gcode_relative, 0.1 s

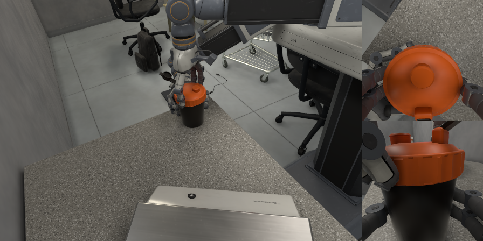R 556 -171 53, 37 93 -6, 93 -37 1, 67, tips 0 -45 146, 12 39 145, -12 37 146. L 556 -165 111, 1 0 -100, 83 55 0, 82, tips 0 51 145, 12 -48 146, -12 -48 146. Camera 859 412 569, -32 -69 -65, -86 50 -11

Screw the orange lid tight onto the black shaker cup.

T1 G91 G1 X0.0 Y0.0 Z0.0 A0.0 B0.0 C0.0 S51.7
T2 G91 G1 X0.0 Y0.0 Z0.0 A0.0 B0.0 C0.0 S66.8
